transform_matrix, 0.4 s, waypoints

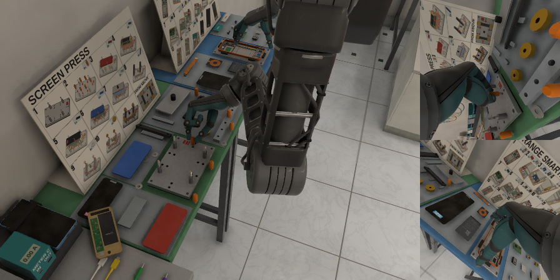R 158 -339 91, 0 0 -100, 100 0 0, 96, tips 15 -12 123, 21 106 124, 4 106 125, -13 107 122. L 262 91 47, 19 68 -71, -98 21 -5, 0, tips 15 -36 124, 16 -59 126, 7 -44 67, -10 -41 60. Base. Camera 83 781 801, 13 -67 -73, -98 -21 2
right matrix: 0.000 1.000 -0.003 0.158 1.000 0.000 0.001 -0.339 0.001 -0.003 -1.000 0.091; gripper: 0.096; thumb: 0.015 -0.012 0.123; index: 0.021 0.106 0.124; middle: 0.004 0.106 0.125; ring: -0.013 0.107 0.122
left matrix: -0.110 -0.977 0.185 0.262 -0.701 0.208 0.682 0.091 -0.705 -0.055 -0.707 0.047; gripper: 0.000; thumb: 0.015 -0.036 0.124; index: 0.016 -0.059 0.126; middle: 0.007 -0.044 0.067; ring: -0.010 -0.041 0.060
base: 0.000 0.000 0.000

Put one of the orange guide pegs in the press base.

right matrix: 0.000 1.000 -0.003 0.158 1.000 0.000 0.002 -0.339 0.002 -0.003 -1.000 0.091
left matrix: -0.110 -0.977 0.185 0.262 -0.701 0.208 0.682 0.091 -0.705 -0.054 -0.707 0.042; thumb: 0.016 -0.041 0.122; index: 0.017 -0.053 0.124
